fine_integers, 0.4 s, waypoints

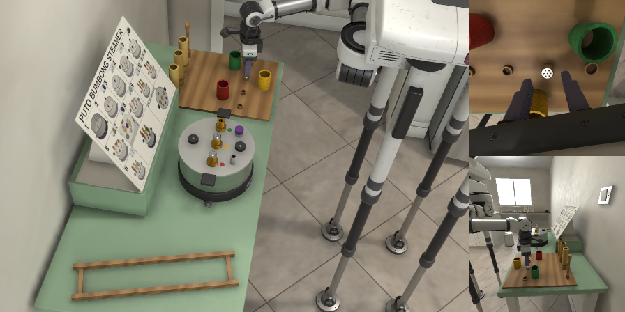R 569 -237 72, 0 0 -100, 19 -98 0, 41. Base. Camera 437 1314 1481, 6 -63 -77, -99 -16 5
56935,-23736,7167,-31232,-2952,26,4092,0,0,0

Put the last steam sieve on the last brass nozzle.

56845,-23719,3888,-31235,-2950,25,4092,0,24,1
